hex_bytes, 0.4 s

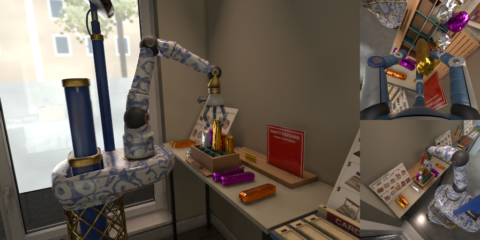R 166 217 1063, 0 100 0, 92 0 38, 54, tips 0 -39 147, 29 15 148, -28 15 148. Base. Camera 449, -1 18 98, 100 5 0

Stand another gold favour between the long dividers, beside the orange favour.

80D778A6568B7F4802BA9800800800800800800800800800800800800
